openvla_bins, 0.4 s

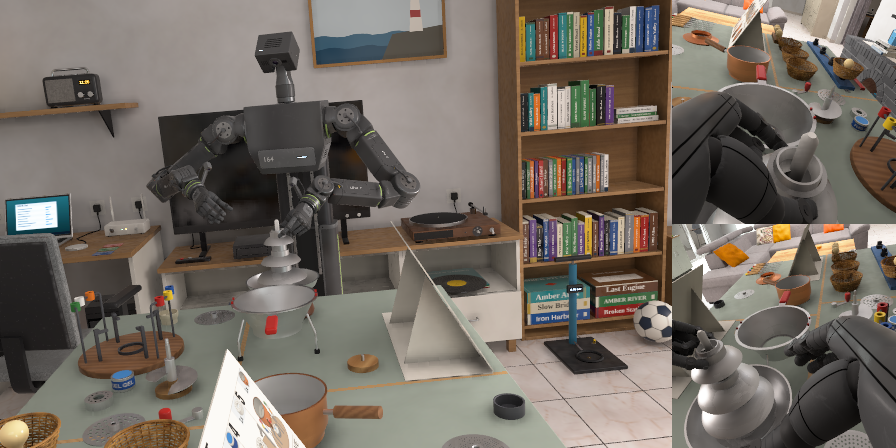R -329 -37 1816, 84 54 6, -6 21 -98, 81, tips 13 -10 103, 18 89 104, 3 90 105, -11 90 102, -24 88 86. L -159 24 1720, -73 68 -7, -26 -18 95, 26, tips 12 -12 104, 13 -64 105, 5 -38 52, -9 -35 47, -18 -35 43. Base. Camera 1348, -8 -98 -20

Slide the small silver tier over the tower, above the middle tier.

128 128 128 128 128 128 255 128 128 128 128 128 128 128 128 128 128 128 128 128 128 128 129 134 129 128 128 128 88 127 140 130 127 117 130 128 128 128 128 129 128 128 128 128 128 128 128
